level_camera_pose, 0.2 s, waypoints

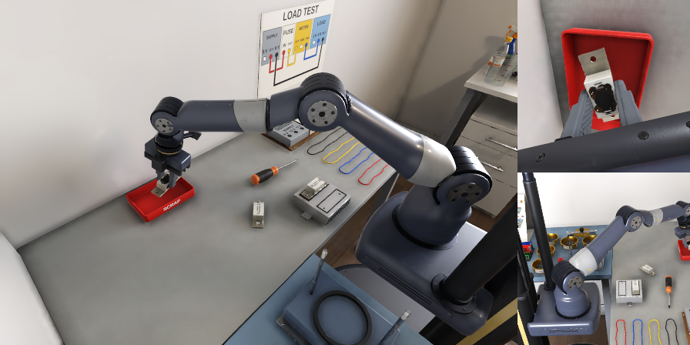R -232 567 611, -21 97 9, 88 23 -41, 28. Base. Camera 637, 3 65 76, 100 -5 0
R442642403479597509588523459028 B500500500

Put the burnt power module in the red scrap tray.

R442645403479597509588523459000
